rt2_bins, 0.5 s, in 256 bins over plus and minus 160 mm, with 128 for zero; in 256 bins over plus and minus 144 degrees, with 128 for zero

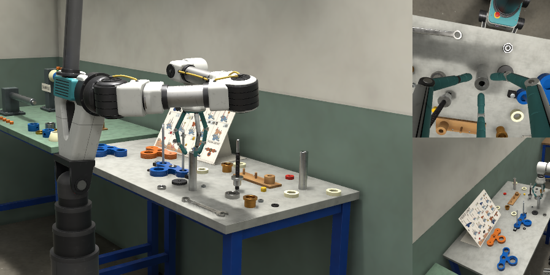R 413 -114 141, 0 0 -100, 34 94 0, 43, tips 0 -28 200, 24 14 200, -25 14 200. Base. Camera -831 -1868 644, 58 79 -21, 80 -59 1

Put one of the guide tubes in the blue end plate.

0 128 128 94 128 128 128 191 128 128 128 128 128 128 128 128 128 128 128 128
